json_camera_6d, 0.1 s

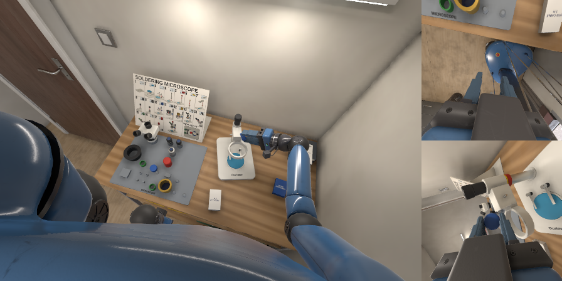R 158 -19 862, -79 -17 59, 35 67 66, 35. L -181 323 732, 1 47 88, 95 26 -16, 42. Base. Camera 942, 0 -52 -86
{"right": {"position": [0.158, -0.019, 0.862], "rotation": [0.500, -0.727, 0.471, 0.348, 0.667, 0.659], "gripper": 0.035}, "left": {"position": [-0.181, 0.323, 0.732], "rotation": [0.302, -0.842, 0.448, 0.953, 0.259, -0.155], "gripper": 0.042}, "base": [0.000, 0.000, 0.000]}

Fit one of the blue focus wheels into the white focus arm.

{"right": {"position": [0.186, -0.024, 0.880], "rotation": [0.580, -0.610, 0.541, 0.239, 0.762, 0.603], "gripper": 0.026}, "left": {"position": [-0.181, 0.323, 0.732], "rotation": [0.303, -0.842, 0.446, 0.953, 0.261, -0.155], "gripper": 0.042}, "base": [0.000, 0.000, 0.000]}
